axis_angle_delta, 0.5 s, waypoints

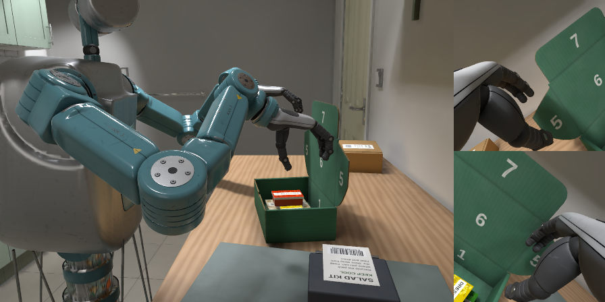R 552 -145 1044, 28 15 -95, 96 0 28, 67, tips 15 6 124, 21 88 125, 4 88 125. L 576 141 1095, 35 -33 -87, -83 31 -45, 60, tips 15 -9 125, 21 -84 125, 5 -84 125. Base. Camera 336 -879 1230, 6 98 -21, 100 -7 -4

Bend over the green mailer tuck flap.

right position: 6.7 -7.2 2.7; rotation: -0.21 -0.98 0.00 16.4; gripper: 6.7; thumb: 0.0 0.0 0.0; index: 0.0 0.0 0.0; middle: 0.0 0.0 0.0
left position: 4.0 -8.5 8.3; rotation: -0.06 -0.94 0.34 17.8; gripper: 5.8; thumb: -0.1 -0.2 0.0; index: 0.0 0.1 0.0; middle: 0.0 0.0 0.0
base: 0.0 0.0 0.0
